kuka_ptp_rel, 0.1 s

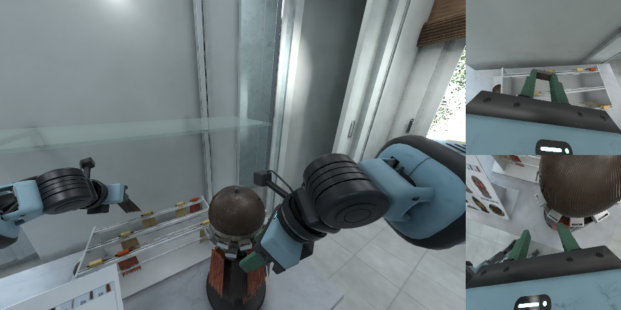R joints 142 43 -96 128 94 -61 34, 434 -66 310, 30 42 -86, 81 -59 0, 55. L joints 129 56 -97 104 51 -64 -114, 663 331 290, 76 11 -64, 14 -99 0, 27. Torso joints 392. Base. Camera 213 -7 596, 94 -7 -34, -7 -100 0

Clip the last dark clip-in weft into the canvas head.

R: PTP_REL {A1 -0.40, A2 -1.39, A3 1.39, A4 -2.48, A5 3.00, A6 -0.77, A7 -5.62}
L: PTP_REL {A1 0.88, A2 1.38, A3 0.78, A4 4.23, A5 1.19, A6 -0.79, A7 -1.04}
L: GRIP(14.8)
